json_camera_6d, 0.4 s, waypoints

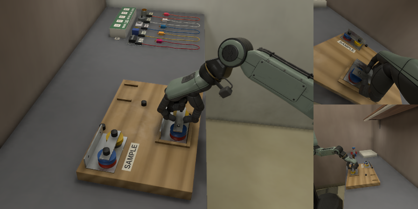R 66 48 851, -2 80 60, -97 -15 17, 10, tips 22 35 129, 25 74 131, 8 54 76, -13 51 67. Base. Camera 633, 3 -78 -62
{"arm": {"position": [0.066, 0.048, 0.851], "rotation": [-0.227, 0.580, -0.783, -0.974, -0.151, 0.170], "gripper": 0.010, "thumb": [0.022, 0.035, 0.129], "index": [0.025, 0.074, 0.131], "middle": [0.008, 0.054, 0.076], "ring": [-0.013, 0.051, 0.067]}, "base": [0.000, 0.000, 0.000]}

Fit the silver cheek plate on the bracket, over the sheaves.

{"arm": {"position": [0.066, 0.051, 0.853], "rotation": [-0.227, 0.580, -0.783, -0.974, -0.151, 0.170], "gripper": 0.011, "thumb": [0.022, 0.033, 0.129], "index": [0.025, 0.075, 0.131], "middle": [0.008, 0.054, 0.076], "ring": [-0.013, 0.051, 0.067]}, "base": [0.000, 0.000, 0.000]}
